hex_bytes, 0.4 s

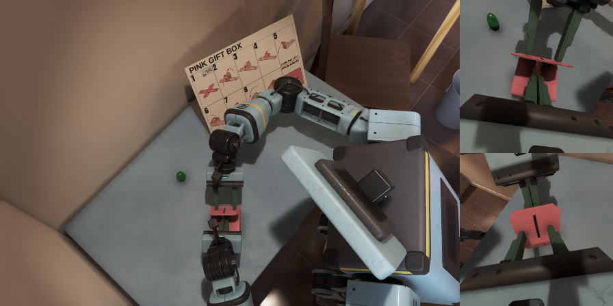R -56 1210 380, -2 71 -71, -100 0 2, 44. L -60 1234 327, 3 70 72, 100 -2 -3, 2. Base. Camera 1321, -3 91 42, 100 4 0

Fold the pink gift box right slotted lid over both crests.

8157FA87980080080098E800800800800800800FF2800800800
